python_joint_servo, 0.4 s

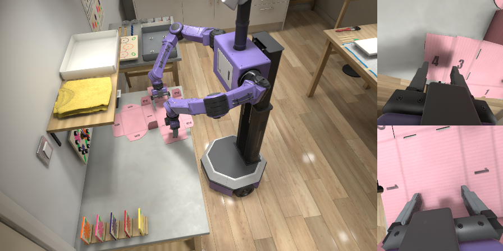R joints 89 55 67 104 -61 -57 -36, 474 -164 19, 0 42 -91, 100 0 0, 94. L joints 112 27 48 106 -60 -59 83, 466 94 55, 3 -9 -100, 0 -100 9, 52. Torso joints 746. Base. Camera 616 1045 1150, -16 -65 -74, -95 30 -6
right.servo_j([1.546, 0.960, 1.163, 1.808, -1.059, -0.995, -0.632])
right.gripper.move(0.094)
left.servo_j([1.955, 0.478, 0.845, 1.843, -1.049, -1.035, 1.442])
left.gripper.move(0.052)
torso.move(0.746)
base.move(0.000, 0.000, 0.000)

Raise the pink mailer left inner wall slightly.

right.servo_j([1.530, 0.951, 1.159, 1.796, -1.069, -0.979, -0.643])
left.servo_j([1.927, 0.531, 0.818, 1.843, -1.062, -1.030, 1.389])
